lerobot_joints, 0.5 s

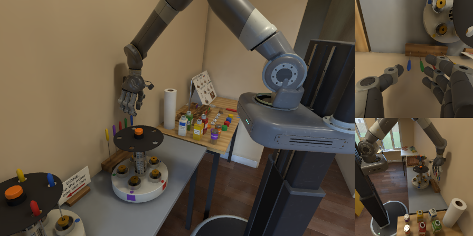R joints 20 43 -5 93 -5 46 -109, 626 -247 284, 8 -2 -100, 38 93 1, 46, tips 0 -36 176, 30 34 178, 0 34 178, -30 33 178. Torso joints 934. Base. Camera 369 643 677, 3 -90 -44, -100 -6 5
{"j1.pos": 20.0, "j2.pos": 43.3, "j3.pos": -5.4, "j4.pos": 92.9, "j5.pos": -4.9, "j6.pos": 46.0, "j7.pos": -108.8, "grip.pos": 30, "thumb_x.pos": 0.0, "thumb_y.pos": -36.0, "thumb_z.pos": 176.0, "index_x.pos": 30.3, "index_y.pos": 33.8, "index_z.pos": 177.7, "middle_x.pos": 0.0, "middle_y.pos": 33.6, "middle_z.pos": 178.3, "ring_x.pos": -30.3, "ring_y.pos": 33.0, "ring_z.pos": 178.0, "t1.pos": 933.9, "forward.pos": 0.0, "left.pos": 0.0, "turn_left.pos": 0.0}

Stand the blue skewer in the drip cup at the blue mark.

{"j1.pos": 27.7, "j2.pos": 47.1, "j3.pos": 2.4, "j4.pos": 87.8, "j5.pos": -10.3, "j6.pos": 46.5, "j7.pos": -132.1, "grip.pos": 30, "thumb_x.pos": 0.0, "thumb_y.pos": -35.9, "thumb_z.pos": 176.5, "index_x.pos": 30.3, "index_y.pos": 34.5, "index_z.pos": 178.4, "middle_x.pos": 0.0, "middle_y.pos": 33.4, "middle_z.pos": 178.2, "ring_x.pos": -30.3, "ring_y.pos": 33.2, "ring_z.pos": 177.9, "t1.pos": 933.7, "forward.pos": 0.0, "left.pos": 0.0, "turn_left.pos": 0.0}
